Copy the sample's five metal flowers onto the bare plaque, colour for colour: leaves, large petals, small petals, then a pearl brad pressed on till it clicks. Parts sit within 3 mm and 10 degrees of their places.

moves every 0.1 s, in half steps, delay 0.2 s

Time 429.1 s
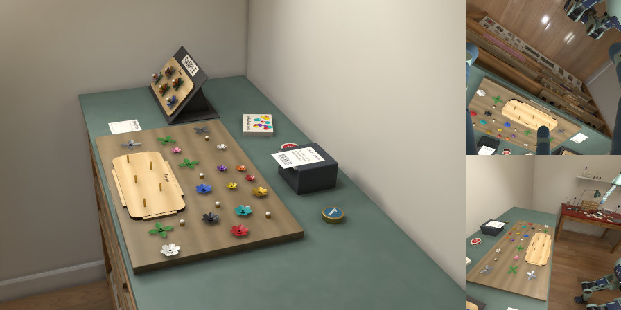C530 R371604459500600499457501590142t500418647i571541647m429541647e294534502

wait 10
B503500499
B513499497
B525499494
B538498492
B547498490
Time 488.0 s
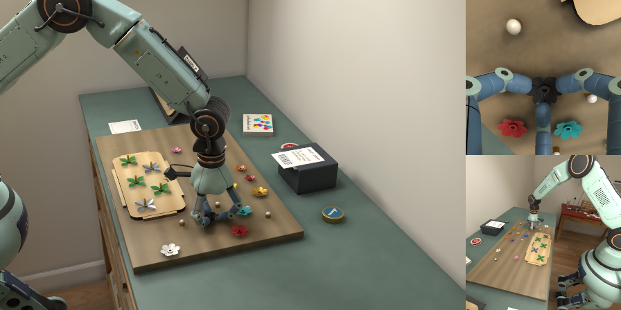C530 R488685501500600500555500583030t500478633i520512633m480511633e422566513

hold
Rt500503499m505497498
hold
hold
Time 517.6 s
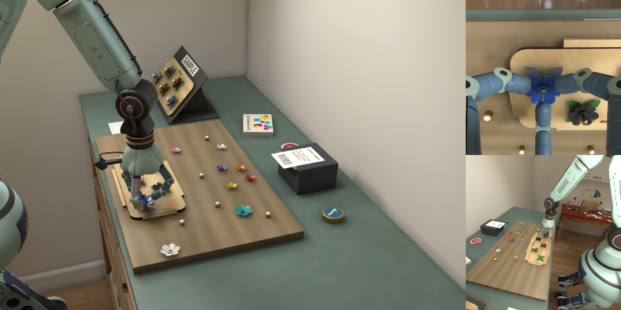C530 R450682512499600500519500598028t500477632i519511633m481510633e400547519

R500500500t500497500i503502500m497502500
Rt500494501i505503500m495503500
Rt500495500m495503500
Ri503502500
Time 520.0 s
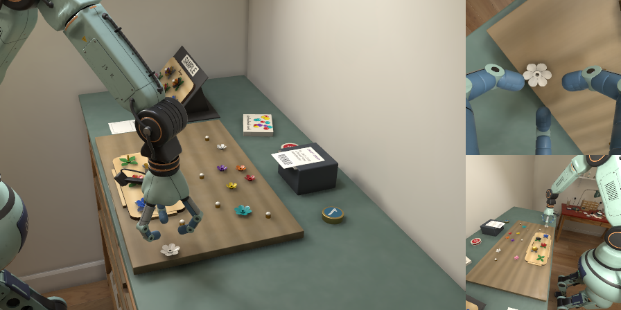C530 R467677473499600500566500575044t500470632i526515633m474515633e409555502

hold
hold
R500520502500496500500
R502538500500492500500
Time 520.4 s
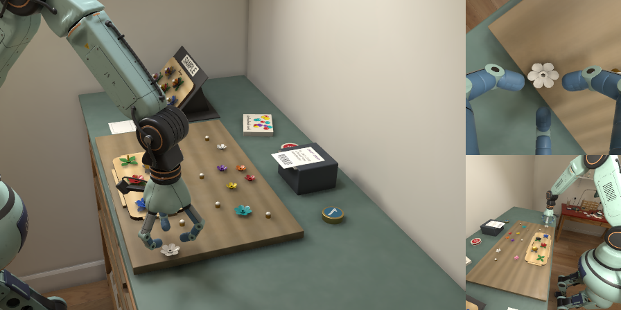C530 R467677473500600500566500575044t500470632i526515633m474515633e409556502

R502538500
R502530500
R500516500
hold
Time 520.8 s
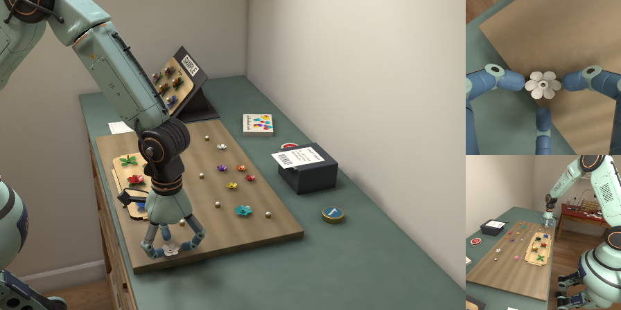C530 R468685473500600500563500578044t500470632i526515633m474515633e413559500

hold
Rt500503500i496498500m504497500
hold
Rt500506500i496497500m504497500
Ri496497500m505498500
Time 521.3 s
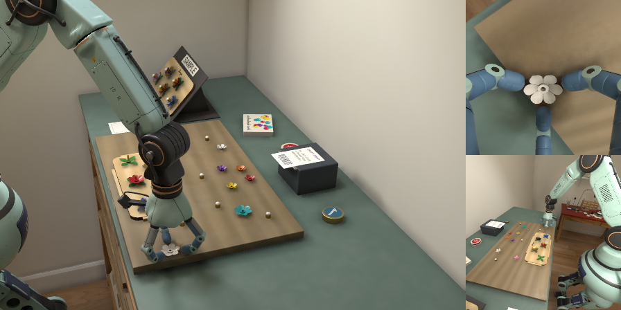C530 R468686473500600500563500578040t500471632i524514633m476514633e413559500

Rt500504500i496497500m505498500
Rt500503500i496498500m505498500
Rt500498500i500501500m504497500
R500502500t500500499i497499498m502499498
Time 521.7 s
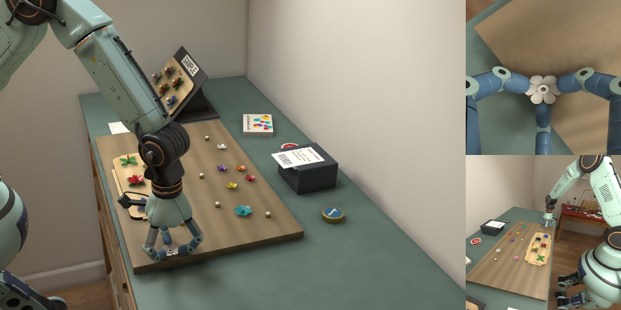C530 R467685473500600500563500578030t500476633i520511633m481511633e413559500

Rt500502498i495498496m505497496
Ri495497497m504498497
hold
hold
